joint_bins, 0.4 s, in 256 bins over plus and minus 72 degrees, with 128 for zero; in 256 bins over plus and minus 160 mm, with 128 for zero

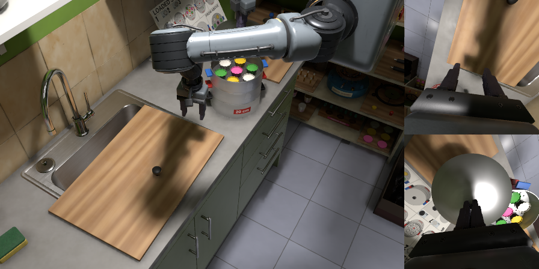R joints 100 35 -113 110 -71 2 98, 446 -171 258, 1 0 -100, -91 42 -1, 7. L joints 95 46 -126 114 -58 -10 79, 394 255 160, 0 0 -100, 96 27 0, 53. Torso joints 664. Base. Camera -164 1062 1138, 36 -56 -74, -85 -53 -1

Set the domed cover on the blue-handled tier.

131 101 132 133 130 131 160 0 115 148 133 107 134 131 89 144 129 128 128 128
